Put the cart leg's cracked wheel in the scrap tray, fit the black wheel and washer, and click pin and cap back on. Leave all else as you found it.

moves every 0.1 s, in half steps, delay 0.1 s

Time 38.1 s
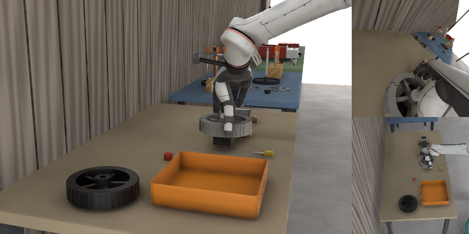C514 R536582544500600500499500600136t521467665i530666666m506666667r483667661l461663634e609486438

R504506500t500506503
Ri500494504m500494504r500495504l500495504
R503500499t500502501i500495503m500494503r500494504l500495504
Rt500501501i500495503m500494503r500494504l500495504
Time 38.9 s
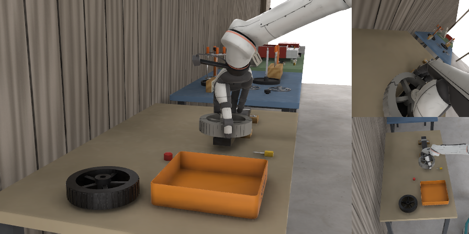C514 R536583545500600500499500600136t521476670i530656673m506653676r483653671l461646646e609486438

Rt500504503m500495502r499495501l499496502
Rt500505503m500495501r499496501l499495503
Rm500495500r500494500l500495502
Rt501506502i500497501m500499500r500500501l500507496
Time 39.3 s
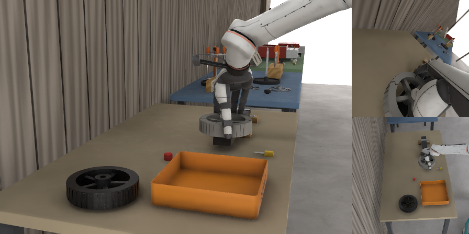C514 R536583544500600500499500600136t521478673i530657672m506649677r482646673l460637651e609486438

Rt500516504i500492503m500496501r500502500
Rt500525505i500487504m500493501
Rt500527505i500487504m500491501
Rt500523504i500487504m500490501
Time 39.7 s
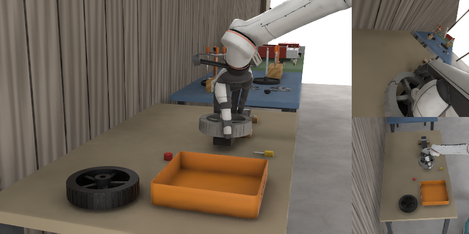C514 R536583544500600500499500600136t521485674i530656672m506650677r482648673l461646646e609486438

Ri500486505m500489502
R501496503t500520504
R501482503
R503466504
R501450503
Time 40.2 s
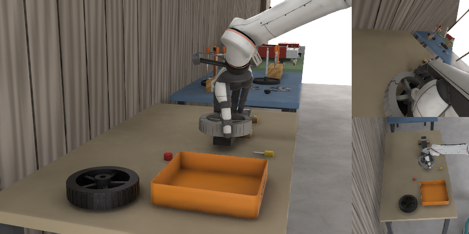C514 R536581544500600500499500600136t522484674i530656673m506650678r482648673l461646646e609485437

R501444503t498521504m500489501
R502444501
R502446501
R502448501
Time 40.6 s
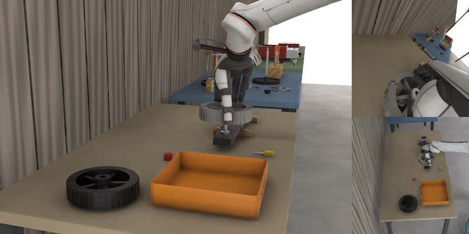C514 R536571544500600500499500600136t521484674i530656673m506650678r482648673l461646646e611482436

R502448501
R502448501
R501454498
R500464482500496500500
